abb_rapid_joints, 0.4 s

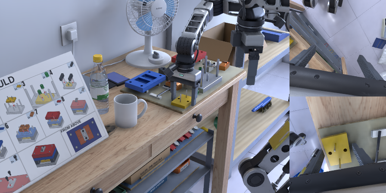R joints 90 30 -107 95 -91 72 12, 453 -116 25, 0 0 -100, 79 -61 0, 74. L joints -24 131 46 119 129 -84 52, 339 220 282, 0 0 -100, 0 100 0, 110. Torso joints 332. Base. Camera 668 1279 754, -5 -89 -46, -100 5 0
T_ROB_R: MoveAbsJ [90.1,30.3,-107.4,94.7,-91.4,72.5,12.0], vmax, fine, tool0;
T_ROB_R: g_MoveTo 74.0;
T_ROB_L: MoveAbsJ [-24.3,131.4,46.4,118.8,129.2,-83.9,51.8], vmax, fine, tool0;
T_ROB_L: g_MoveTo 110.0;
Set_torso [331.8];
Set_base [0.0,0.0,0.0];

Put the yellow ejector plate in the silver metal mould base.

T_ROB_R: MoveAbsJ [90.1,30.3,-107.4,94.7,-91.3,72.5,12.0], vmax, fine, tool0;
T_ROB_R: g_MoveTo 47.6;
Set_base [-0.1,0.1,0.0];
